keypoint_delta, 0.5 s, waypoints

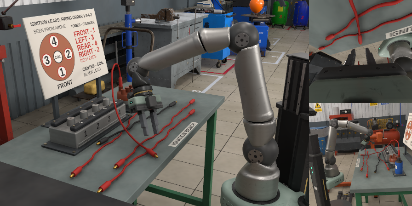R -12 495 1054, 21 86 -46, 78 14 61, 31. Base. Camera 1397, 0 35 94, 100 0 0

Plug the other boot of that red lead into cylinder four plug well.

R497546496514486483514486483 B500500500
